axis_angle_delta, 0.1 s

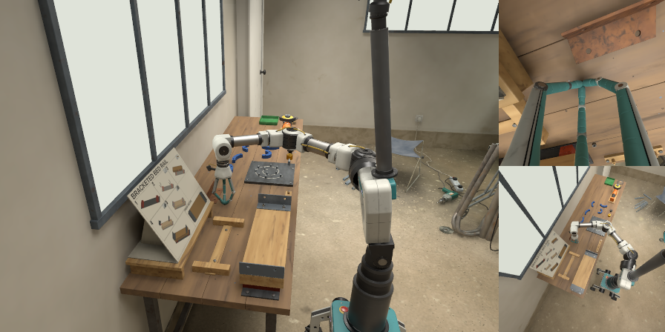R 700 -244 15, 0 0 -100, -75 -66 0, 1, tips 0 -5 197, 7 4 198, -7 4 198. Base. Camera 336 1160 907, 15 -89 -43, -99 -17 0

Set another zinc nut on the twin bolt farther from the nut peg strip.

position: 0.0 0.1 3.4; rotation: -0.09 -1.00 0.00 0.4; gripper: 2.0; thumb: 0.0 1.6 -0.6; index: -2.3 -1.3 -1.1; middle: 2.3 -1.3 -1.1
base: 0.0 0.0 0.0
